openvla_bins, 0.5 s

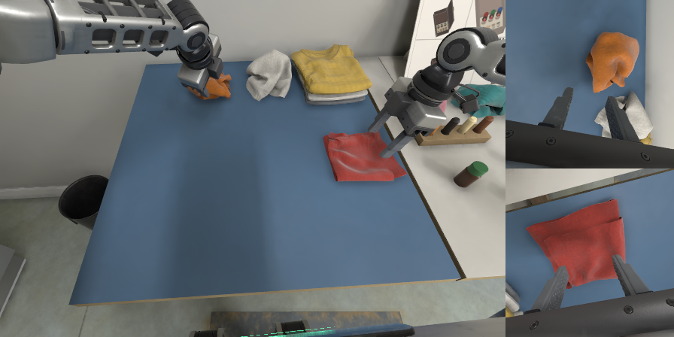R 283 -64 547, -23 58 78, 7 81 -58, 65. L -109 -214 616, 1 10 99, 36 -93 9, 48. Base. Head -5 55. Camera 544, 0 -57 -82

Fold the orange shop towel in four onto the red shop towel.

88 134 91 125 93 152 115 141 137 130 132 140 178 111 128 128 128 128 128
